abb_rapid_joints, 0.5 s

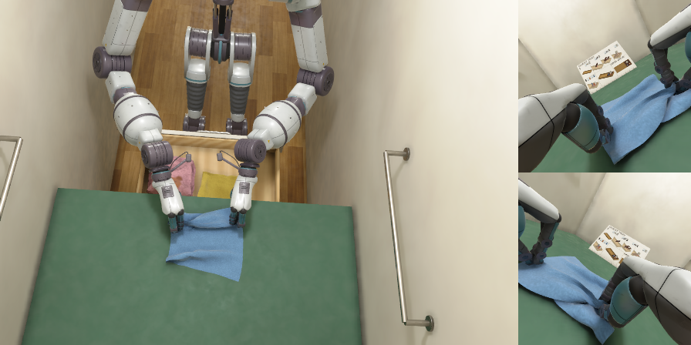R joints 15 23 -27 104 7 -40 23, 666 -94 833, 38 16 -91, 88 23 41, 0, tips 18 40 152, 26 60 154, 6 62 154. L joints 12 21 -31 108 -16 -51 47, 641 94 832, 41 -5 -91, -91 -1 -41, 0, tips 20 -44 152, 31 -53 152, 6 -57 152. Torso joints 569. Base. Camera 1249 18 2385, -46 9 -88, -2 99 11
T_ROB_R: MoveAbsJ [14.7,23.4,-27.0,103.9,7.1,-40.3,23.2], vmax, fine, tool0;
T_ROB_R: g_MoveTo 0.0;
T_ROB_R: Set_thumb [18.1,40.5,151.9];
T_ROB_R: Set_index [26.4,59.5,153.6];
T_ROB_R: Set_middle [5.7,61.8,153.8];
T_ROB_L: MoveAbsJ [12.4,21.3,-30.8,108.0,-16.3,-51.1,46.5], vmax, fine, tool0;
T_ROB_L: g_MoveTo 0.0;
T_ROB_L: Set_thumb [19.9,-44.0,151.9];
T_ROB_L: Set_index [31.5,-53.2,151.5];
T_ROB_L: Set_middle [5.8,-56.7,152.2];
Set_torso [569.1];
Set_base [0.0,0.0,0.0];

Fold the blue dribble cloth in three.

T_ROB_R: MoveAbsJ [14.6,23.2,-27.0,103.7,6.9,-40.1,23.2], vmax, fine, tool0;
T_ROB_R: Set_thumb [22.6,46.0,149.9];
T_ROB_R: Set_index [29.4,64.0,153.1];
T_ROB_R: Set_middle [5.7,68.9,153.3];
T_ROB_L: MoveAbsJ [12.3,21.2,-30.8,107.8,-16.4,-50.9,46.6], vmax, fine, tool0;
T_ROB_L: Set_thumb [22.3,-46.5,150.4];
T_ROB_L: Set_index [30.0,-62.9,153.1];
T_ROB_L: Set_middle [5.9,-69.2,153.7];
Set_base [0.0,0.1,0.0];
